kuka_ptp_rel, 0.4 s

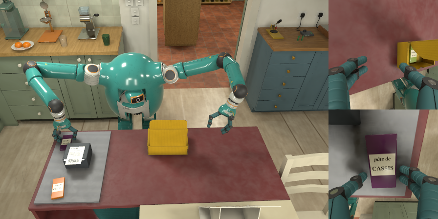R joints 95 106 -84 128 -83 73 -51, 363 -369 28, 1 0 -100, 7 -100 0, 68, tips 0 -43 145, 12 42 146, -12 42 146. L joints 46 113 -29 90 -45 79 -94, 433 461 153, 15 -40 -90, -10 -91 39, 68, tips 0 43 145, 12 -42 147, -12 -41 147. Torso joints 436. Base. Camera 1412 144 1113, -76 3 -64, 4 100 0

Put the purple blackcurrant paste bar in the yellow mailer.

R: PTP_REL {A1 0.28, A2 0.16, A3 0.29, A4 0.12, A5 0.34, A6 0.41, A7 0.02}
R: GRIP(57.1)
R: SET_thumb({thumb_x 0.0, thumb_y 8.0, thumb_z -0.7})
R: SET_index({index_x 0.0, index_y -8.6, index_z -0.1})
R: SET_middle({middle_x 0.0, middle_y -8.6, middle_z -0.4})
L: PTP_REL {A1 -0.02, A2 0.12, A3 -0.05, A4 0.03, A5 0.13, A6 -0.06, A7 -0.09}
L: GRIP(67.6)
